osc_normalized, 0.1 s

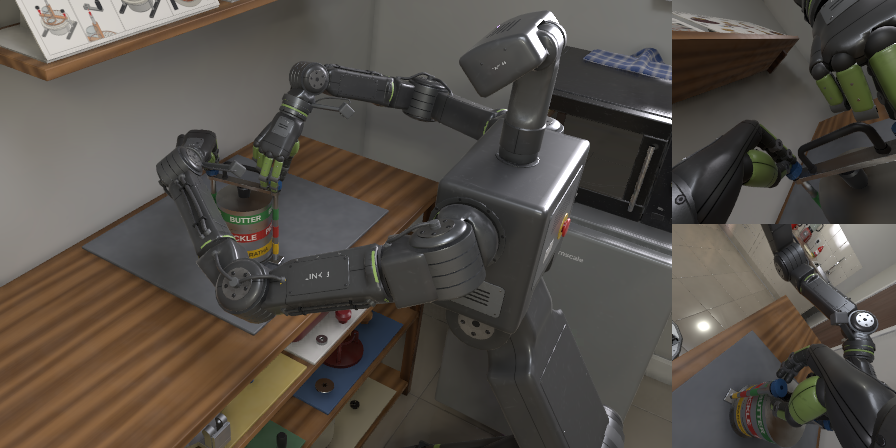R 506 -18 219, 17 2 -99, -11 99 0, 30, tips 14 24 124, 24 70 125, 6 69 125, -10 40 65, -21 39 59. L 655 14 225, 28 -51 -82, -40 71 -58, 0, tips 15 -47 122, 25 -50 126, 6 -51 126, -10 -41 62, -21 -40 56. Base. Camera -190 975 933, 40 -73 -56, -86 -51 5

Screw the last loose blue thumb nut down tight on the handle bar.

[-0.002, -0.001, -0.007, 0.006, -0.002, 0.316, 0.48, 0.005, 0.027, 0.000, 0.001, -0.031, 0.000, 0.000, -0.031, 0.000, 0.000, 0.000, 0.000, 0.000, 0.000, 0.000, 0.000, 0.000, 0.000, 0.000, 0.000, 0.000, 1.00, 0.000, 0.000, 0.000, 0.000, 0.000, 0.000, 0.000, 0.000, 0.000, 0.000, 0.000, 0.000, 0.000, 0.000, 0.000, 0.000, 0.000, 0.000]
